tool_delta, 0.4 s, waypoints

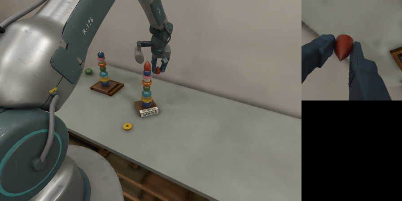R 37 421 833, -5 94 34, -99 0 -17, 29. Base. Camera 1352, 2 60 80, 100 -4 0

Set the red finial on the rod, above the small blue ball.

R448633459482500453471
